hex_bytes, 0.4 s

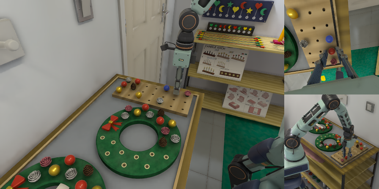R 160 414 617, 0 100 0, 31 0 95, 35. Base. Camera 471, 1 59 81, 100 -1 0

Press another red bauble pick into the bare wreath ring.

7FD7FB81C800800800BF0800800800
